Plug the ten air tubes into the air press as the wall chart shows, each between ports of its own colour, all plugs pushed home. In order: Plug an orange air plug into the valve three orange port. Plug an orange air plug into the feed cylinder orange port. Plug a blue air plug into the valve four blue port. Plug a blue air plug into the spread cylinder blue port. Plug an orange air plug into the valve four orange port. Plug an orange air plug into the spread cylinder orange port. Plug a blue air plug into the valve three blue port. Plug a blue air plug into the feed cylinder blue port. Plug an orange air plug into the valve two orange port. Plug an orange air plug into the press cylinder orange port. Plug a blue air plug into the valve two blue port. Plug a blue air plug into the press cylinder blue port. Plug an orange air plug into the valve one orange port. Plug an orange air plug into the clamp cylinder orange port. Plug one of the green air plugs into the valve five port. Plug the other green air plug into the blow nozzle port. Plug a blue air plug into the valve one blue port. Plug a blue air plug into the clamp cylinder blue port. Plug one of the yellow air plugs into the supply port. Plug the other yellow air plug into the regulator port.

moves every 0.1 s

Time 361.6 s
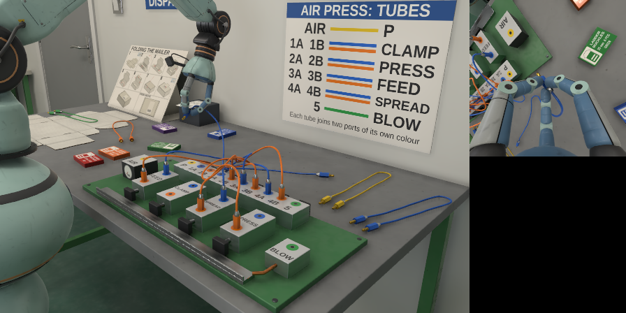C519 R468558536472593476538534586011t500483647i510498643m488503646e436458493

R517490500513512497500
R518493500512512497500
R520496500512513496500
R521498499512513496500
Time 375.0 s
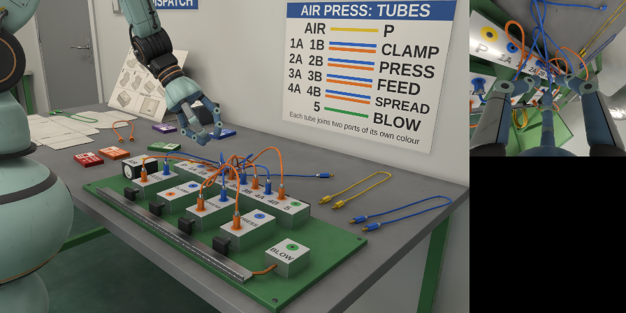C519 R484561483553580470564440452028t500478647i519511647m481511647e422434473

R510481504510515493500
R516487505510514493500
R519492506510514493500
R520495507510514493500
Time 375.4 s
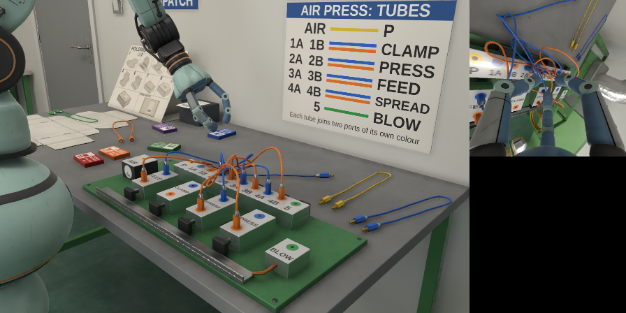C519 R490554485554579471545443431028t500478647i519511647m481511647e421432471

R520496508510514493500
R519497507510513493500
R518498506510513494500
R518499506511513493500
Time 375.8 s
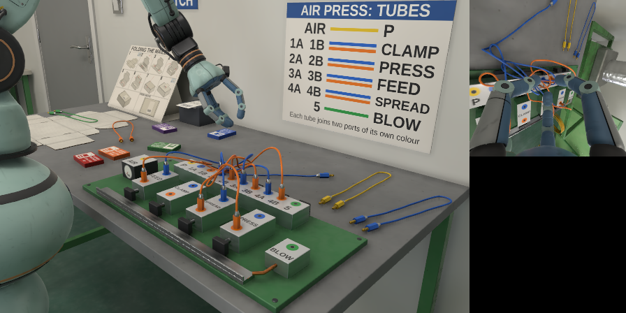C519 R499553488556578471523452415028t500478647i519511647m481511647e425434472

R518499506511514493500
R518499506510514494500
R518499506510513493500
R517499506511513493500
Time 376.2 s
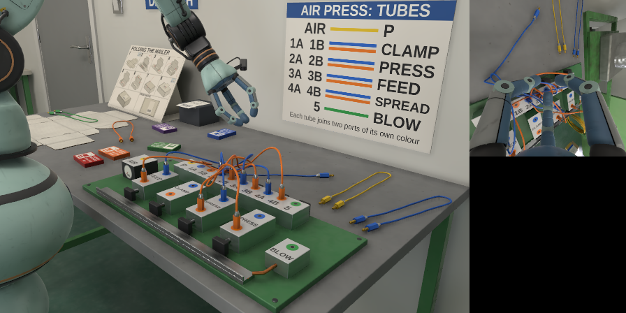C519 R507552491557577472500466406028t500478647i519511647m481511647e428437473

R517500506511513493500
R517500506511513493500
R517500506511513494500
R517500506511513494500
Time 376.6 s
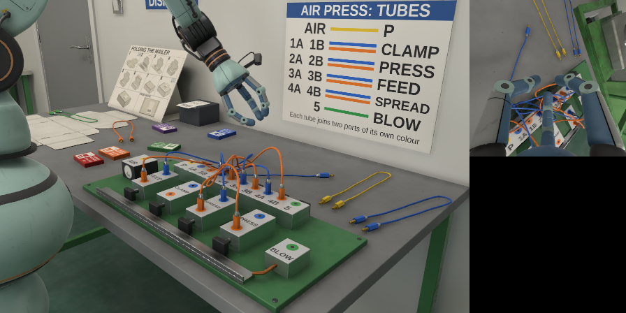C519 R514552493559576473477483404028t500478647i519511647m481511647e432440474

R517500506511513493500
R516501506511512493500
R516500506511512494500
R517501505511513494500
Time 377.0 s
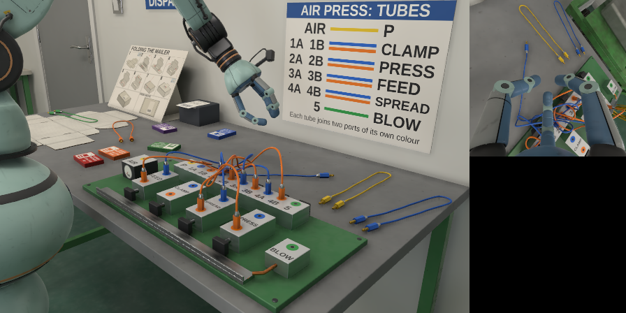C519 R522552496561575474458502409028t500478647i519511647m481511647e436443476

R517502505511513494500
R517502506512513494500
R516502506512513494500
R516503506511513493500
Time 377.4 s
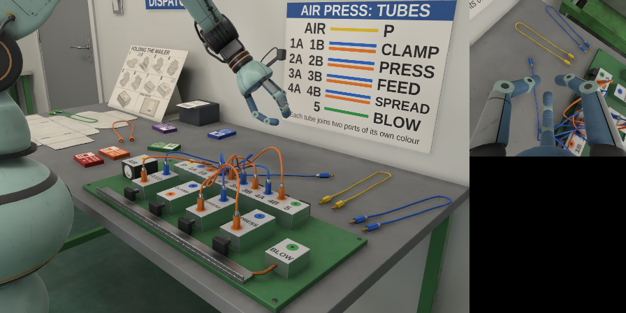C519 R529553498562574475441522422028t500478647i519511647m481511647e440447477

R517504506511513493500
R517505506512512494500
R517506505512512494500
R517507505512513494500
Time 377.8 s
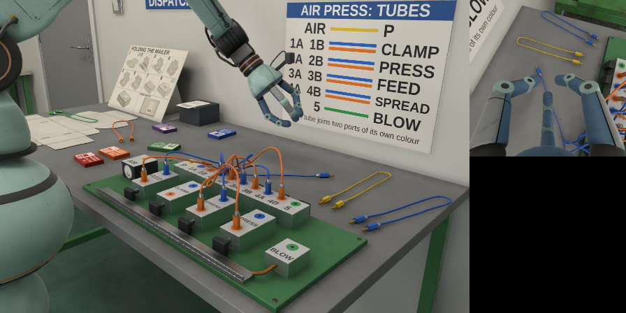C519 R537555501564573475430540440028t500478647i519511647m481511647e444452479

R516508506512513494500
R515510506512512494500
R515511505512512494500
R514513505512512494500
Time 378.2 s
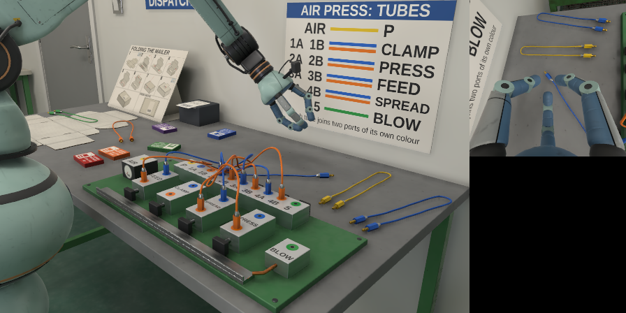C519 R544559503565572476425556464028t500478647i519511647m481511647e449458481

R513515504512512494500
R512517504512512494500
R510518503513512494500
R507521503513512494500
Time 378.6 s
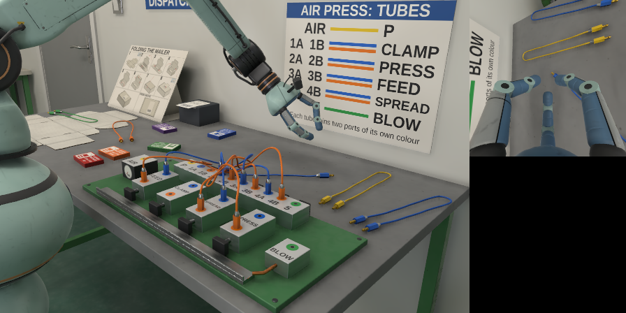C519 R549566505567571477426566490028t500478647i519511647m481511647e453466483

R506523502512512494500
R504524501512512494500
R501526500512511495500
R500527500509508497500
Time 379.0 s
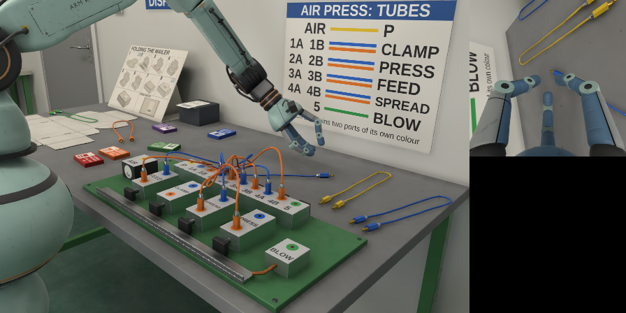C519 R551577506568570478432572516028t500478647i519511647m481511647e456474485

R500526500504504498500
R500515501501501499500
hold
hold
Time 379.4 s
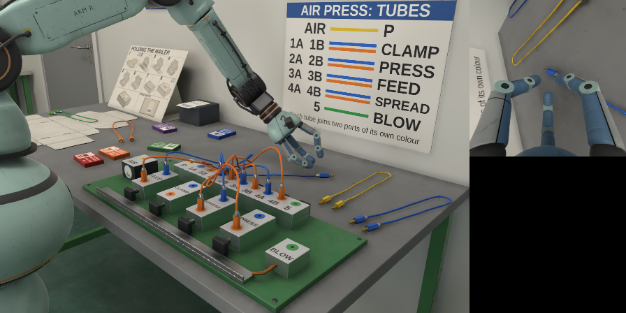C519 R551584506568569478434572521028t500478647i519511647m481511647e458479486

R500500499
hold
hold
R504502496500493500500
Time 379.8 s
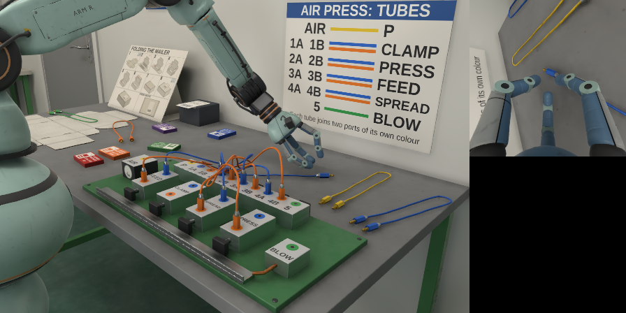C519 R551584506568569478434572521028t500478647i519511647m481511647e458479486

R508504491501486500500
R509506490501483500500
R507507493500483500500
R506509495500485499500
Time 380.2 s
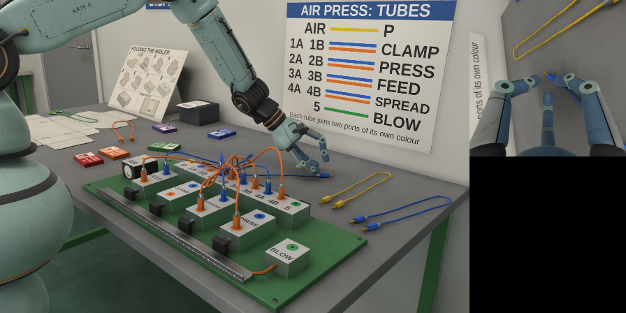C519 R555587503572569494431572505027t500478647i519511647m481511647e461476480

R505511496500487499500
R503512498500492499500
R502511499
R502508500
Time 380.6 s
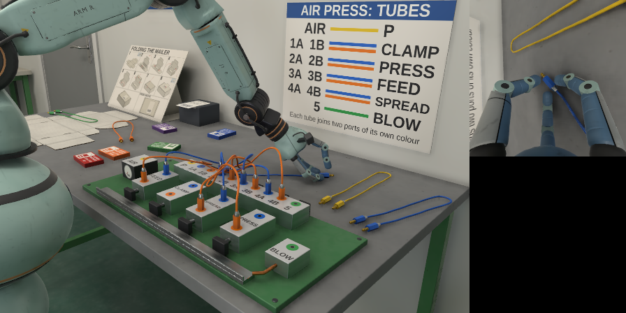C519 R556591502573568503432573497026t500478647i518509646m482509646e464479478

R502507500i500501500
R502507500i500503500
Ri500504501m499505502
Ri500506501
Ri500507502m498507502
Rt500504500i491499501m509499501
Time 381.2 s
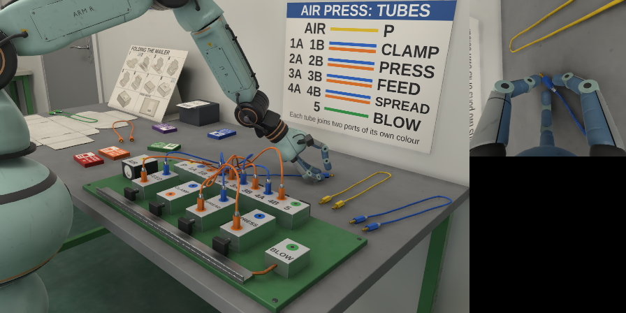C519 R556592502573568503432573497024t500478647i518507645m483506645e464480478

Ri487496496m514496495
Rt500504500
Ri494500498m507500497
Ri496504500m505503499
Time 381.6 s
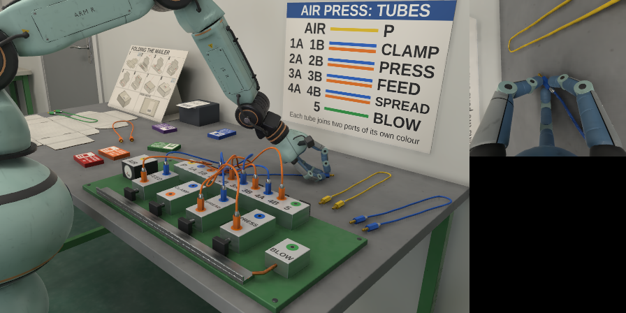C519 R556593502573568503432573497012t500483647i513502644m489502644e464480478

Ri497505500m504504500
Rm504503500
R501502500i498505500
Ri499504501
Rm503502500
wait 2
R501496500
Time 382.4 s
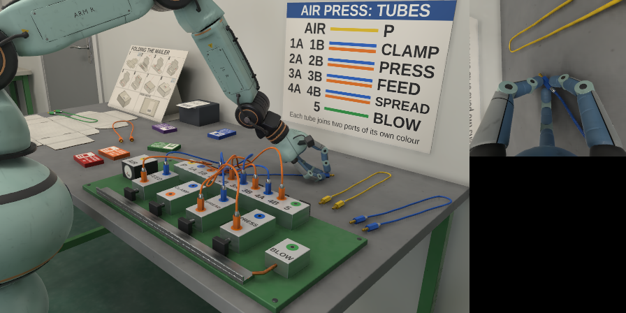C519 R556593502573568503432573497013t500483647i514504645m488503645e464480478

R501489500
R501482500i496501499m504500499
R500478500i493497497m507498497
R500486499i491496497m508497497
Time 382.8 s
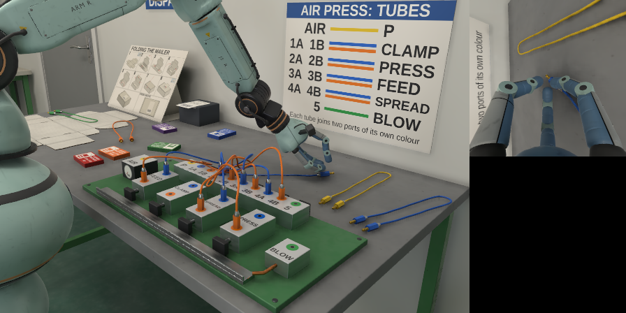C519 R557585502573568503432573497009t500483647i510506645m493504644e462475477

R500495500i495499499m506498498
R500500500
Rm503500499
Rt500496500i510505502m487507503
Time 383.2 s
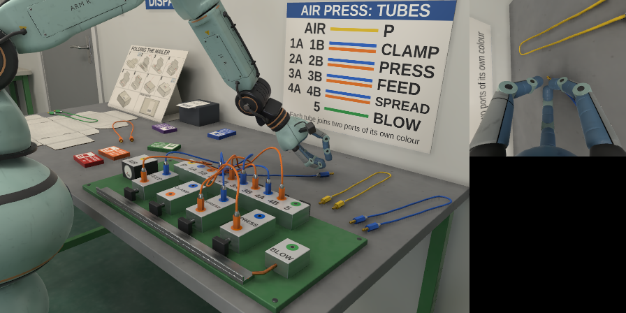C519 R557585502573568503432573497006t500483647i508505645m495503644e462474477

Ri510505502m486508503
R500499500
hold
R500499500i502501500
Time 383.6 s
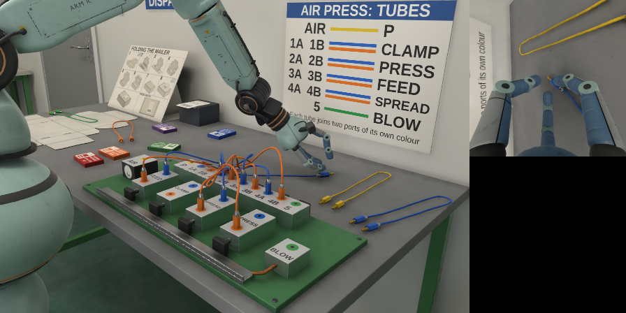C519 R557584502573568503432573497026t500479647i518510647m482511647e462474477

R499499500
R498498500
R498497500
R497497500
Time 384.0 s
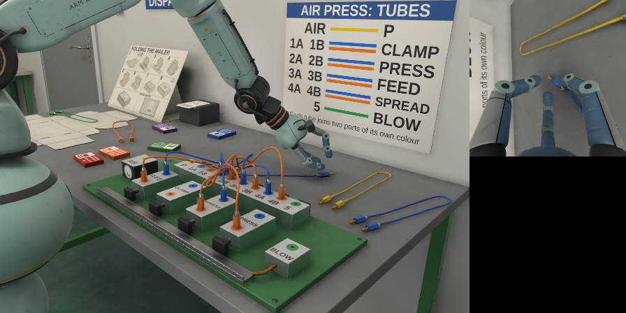C519 R556583502573568503432573497027t500479647i519510647m481511647e461473477

R496497500
R496496500
hold
hold
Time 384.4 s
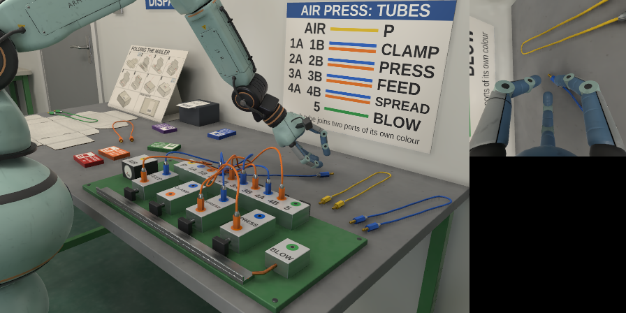C519 R555582502573568503432573497027t500479647i519510647m481511647e461471477

hold
R502509501500497499500
R503518502501494498500
R503519502501494497500
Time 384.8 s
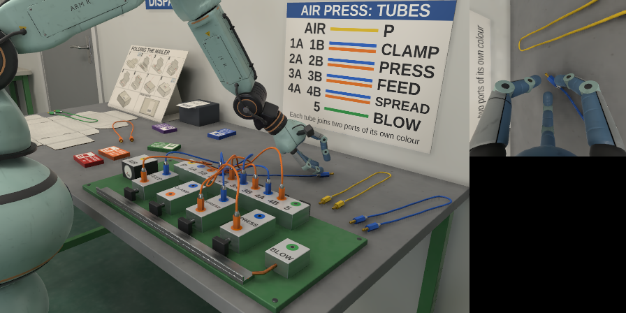C519 R556587502574567507433574494027t500479647i519511647m481511647e462474477

R503515502501495497500
R502513501
R502510500
R502509500
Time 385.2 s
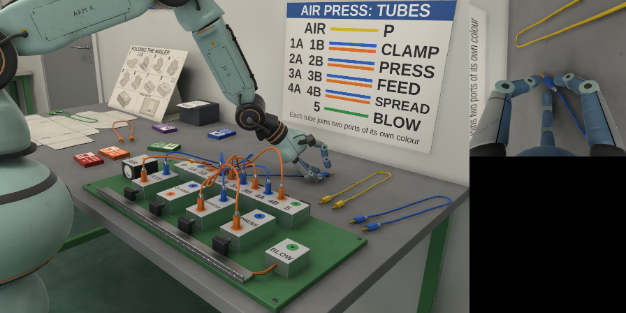C519 R556592503575565510435576492025t500479647i518509646m482509646e465479477

R502508500
R502507500i500503501
Ri500505502m499505502
Ri501506502m499506502
Ri501507502m499507502
Rt500504500i491499501m509499501
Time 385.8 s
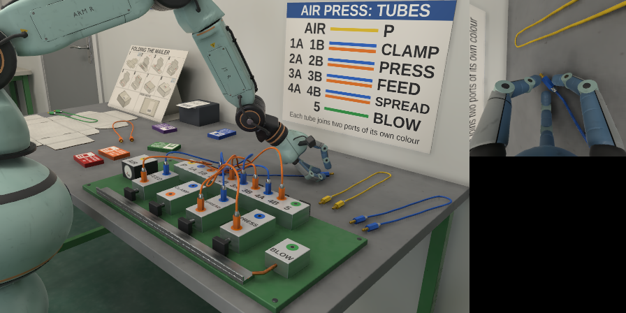C519 R557592503575565510435576492023t500479647i518506645m482507645e465480477

Ri486496495m513496496
hold
Ri493500497m506500498
Ri496503500m504504500
Ri497504500m503505500
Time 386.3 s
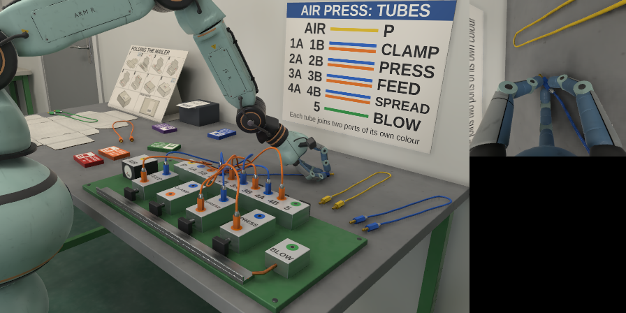C519 R557593503575565510435576492012t500483647i512502645m487502645e465481477

Ri497504500m502505500
R500503500i498504500
Ri499504501m501504501
Ri500504501
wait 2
R500497500
R500490500
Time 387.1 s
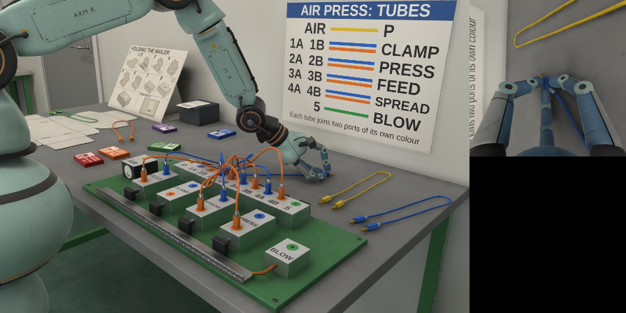C519 R557592503575565510435576492014t500483647i513505645m487505645e465480477

R500482500i495500499m505500499
R500478500
R500486500
R500496500
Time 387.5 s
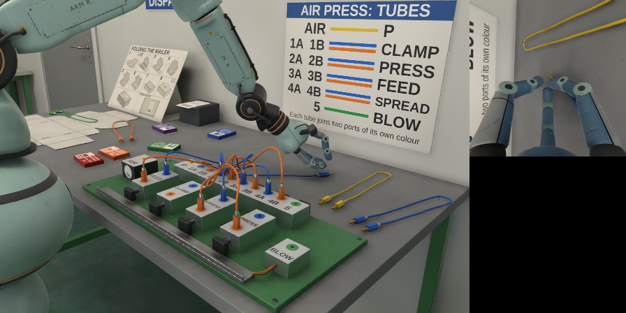C519 R557585503575565510435576492009t500483647i509505645m491505645e463474476

hold
hold
R500499500t500496500i510506502m490506502
R500498500
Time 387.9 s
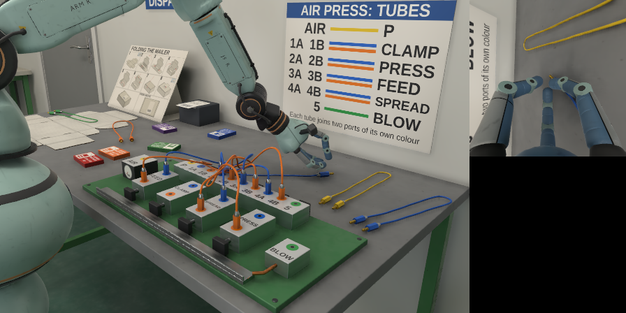C519 R557585503575565510435576492015t500481647i512507645m488507645e463474476

hold
hold
R499499500
R498498500
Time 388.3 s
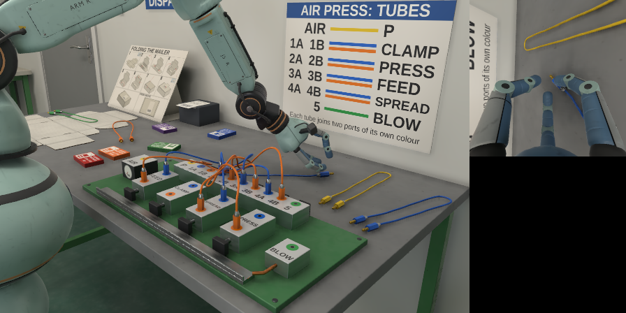C519 R557584503575565510435576492026t500479647i518511646m482511646e463474475

R497498500
R497497500
R497496500
R496496499
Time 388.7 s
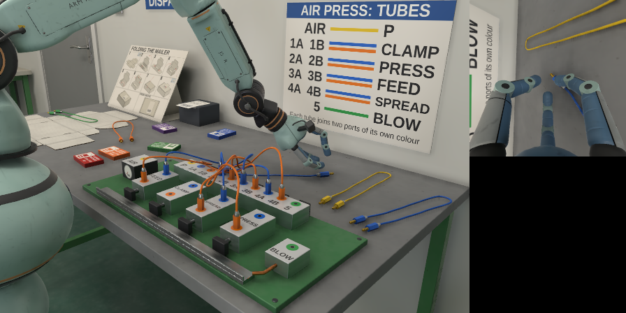C519 R555583503575565510435576492026t500479647i518511646m482511646e462472475

hold
hold
hold
R502509501
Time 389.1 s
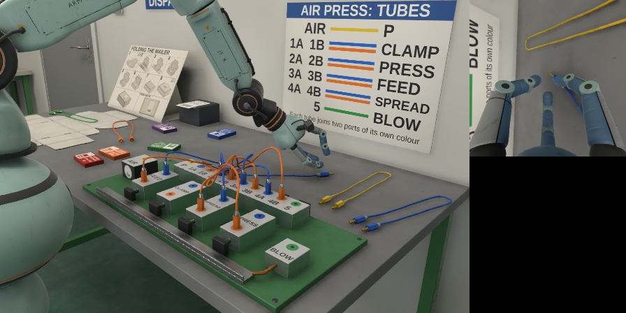C519 R555583502575565510435576492026t500479647i518511646m482511646e461471475

R503517501
R503519501499499500500
R503515501
R502512500
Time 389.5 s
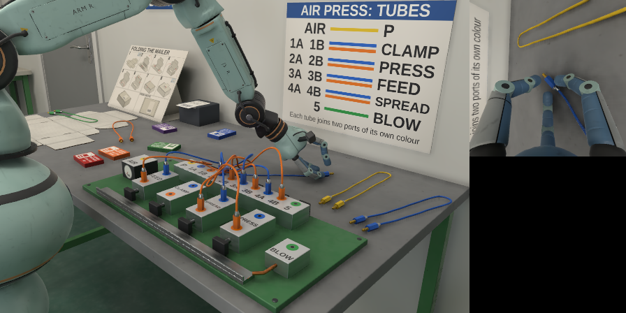C519 R556590503575566510435575491026t500479647i518511646m482511646e464478476

R502509500
R501508500
R501508500
R502508500
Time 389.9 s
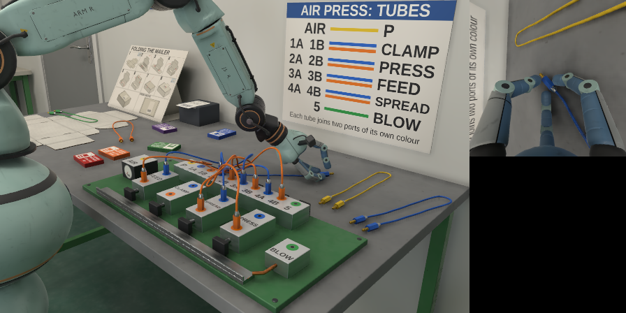C519 R556592503575565510435576491023t500479647i518507645m482506645e465480477

Ri501505502m499505502
Rm498507503
Ri501507503
Rt500504500i491499501m509499501
Ri486496495m515498495
Ri487497495
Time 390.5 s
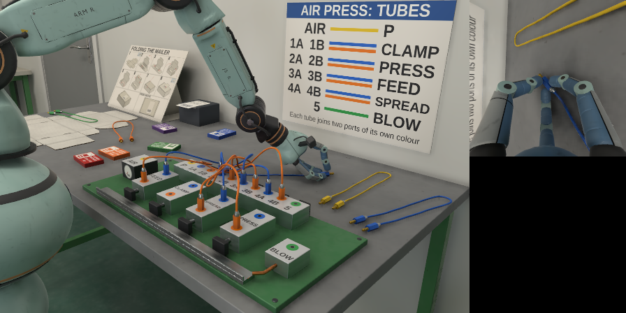C519 R557593503575565510435576491013t500482647i512503645m488502644e465480477

R501504500i494501498m508502497
Ri496504500m505505499
Ri496505500m504506500
Ri497505500
Rm503505500
Ri498504501
Ri499504501m502505501
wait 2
R500497500
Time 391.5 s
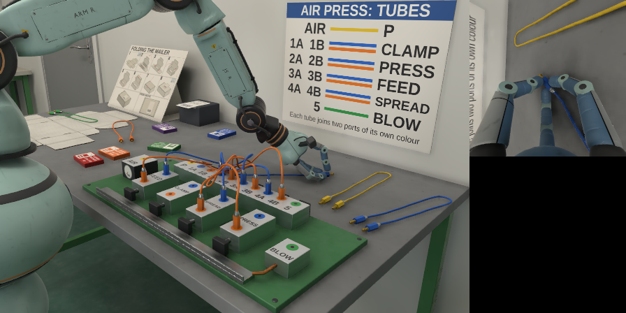C519 R557593503575565510435576491013t500483647i513503645m488503644e465481477

R500490500
R500482500i496501499m504502499
R500478500i495499499m506499498
R500486499
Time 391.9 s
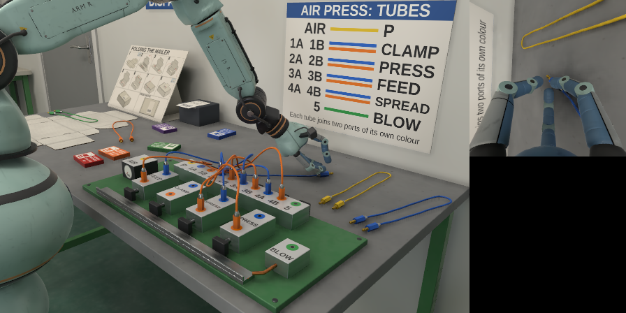C519 R557586503575565510435576491012t500483647i511506645m491508645e463475476

Rm503499499
hold
hold
R499499501t500496500i510505502m488504503
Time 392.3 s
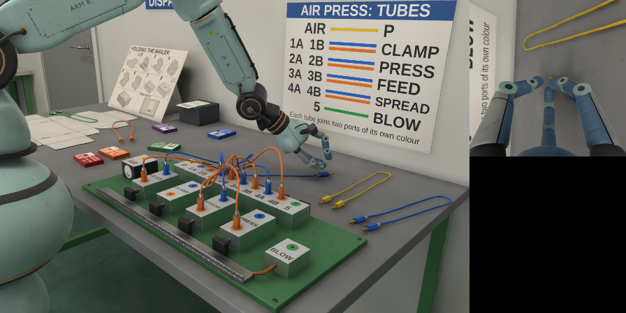C519 R557585503575566510435576491009t500483647i509506645m494507644e463474476

hold
R500499500
Ri504502500
R499499500
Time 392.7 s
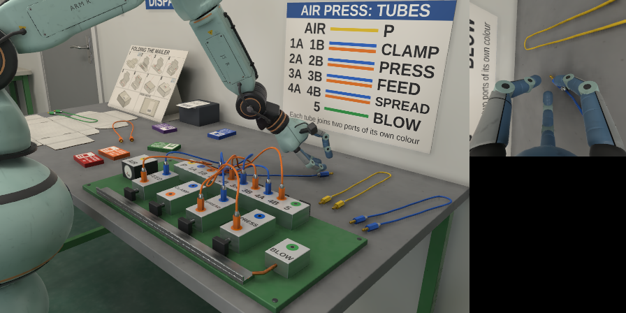C519 R557585503575566510435576491026t500479647i518511647m482511647e463474476

R498498500
R498497499
R497497499
R496497500
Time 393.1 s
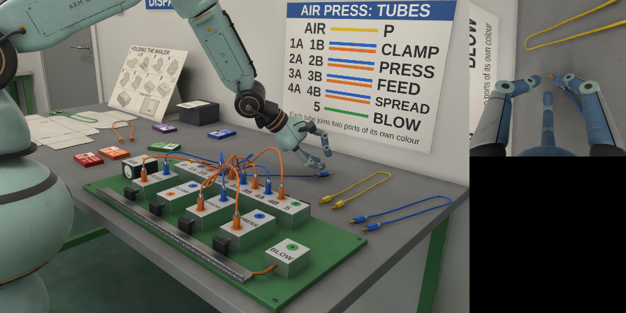C519 R556583503575565510435576491026t500479647i518511646m482511647e462473476

R496497500
R498498499
hold
R500500500
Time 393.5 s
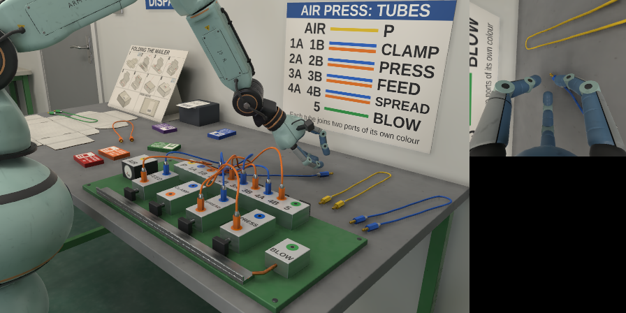C519 R555582503575565510435576491026t500479647i518511646m482511647e461471475

hold
R500501500t500501500m501499500
R499509500501504498500t500504498i495497498m505497497
R499517500501508495500t500501500i500499500m501499500
R499518500500508495500t500503499i496498498m504497498
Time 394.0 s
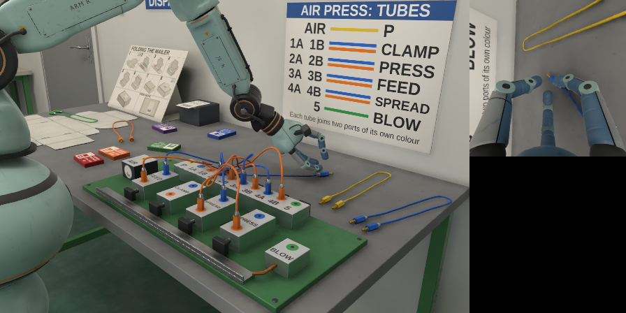C519 R555586503578563506437578495021t500481646i516509646m485509645e462475478

R500515501500506496500t500505498i494496497m507496497
R501512501t500499501i501501501m499501501
R502511500
R502508500
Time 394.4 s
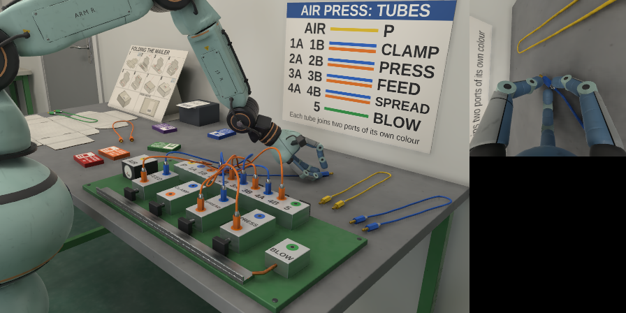C519 R555592503580560502440580499019t500482646i515508645m486508645e463481480

R501507500m497502501
Rm496503502
Ri503505502m496505502
Ri503506503m495507503
Ri503507503m495508503
Rt500503499i492498500m508498500
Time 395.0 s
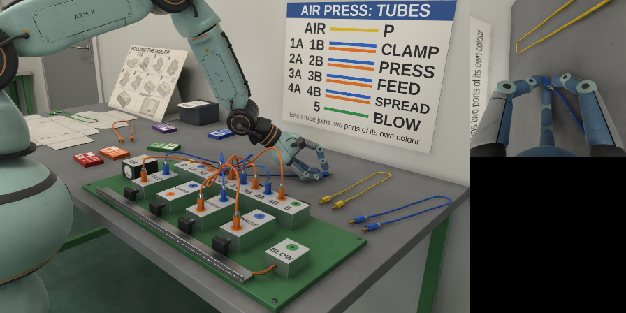C519 R555592503580560502440580499019t500480647i515506645m485505645e463482481

Rt500503500i485497494m514496494
R502505500
Ri490500496m508499496
Ri492503498m507502498
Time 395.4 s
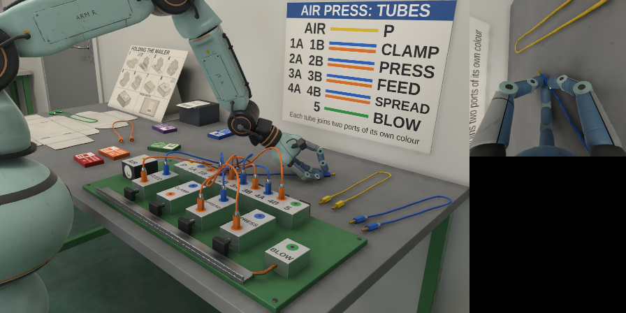C519 R556593503580560502440580499010t500483647i510502644m490502643e464483481

hold
Ri493503498
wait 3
R500496500
R500489500
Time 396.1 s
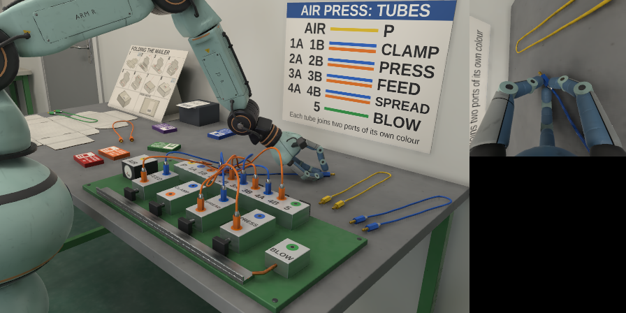C519 R555592503580560502440580499011t500483647i511505645m490504645e464482480

R500481500
R500478500i490498496
R500485500i489497495m507499497
Ri488497494
